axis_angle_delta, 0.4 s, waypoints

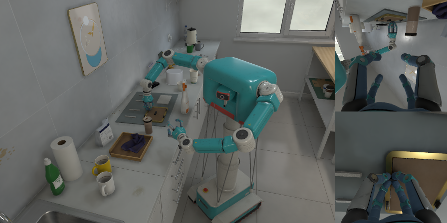R 393 -514 883, 0 0 -100, -7 100 0, 9, tips 0 -11 123, 11 0 124, 0 11 124, -9 0 124. L 462 -50 1015, -18 -98 0, 70 -13 -71, 60, tips 0 37 123, 37 0 123, 0 -37 123, -37 0 123. Base. Camera 1083 966 1852, -43 -74 -53, -85 53 -5

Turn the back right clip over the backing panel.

right position: 0.3 0.2 1.2; rotation: -0.02 0.04 -1.00 3.7; gripper: 2.5; thumb: 0.0 -1.0 -0.1; index: 1.0 0.0 -0.2; middle: 0.0 1.1 -0.2; ring: -1.2 0.0 -0.1
left position: 0.0 0.0 0.0; gripper: 6.0; thumb: 0.0 0.0 0.0; index: 0.0 0.0 0.0; middle: 0.0 0.0 0.0; ring: 0.0 0.0 0.0
base: 0.0 0.0 0.0
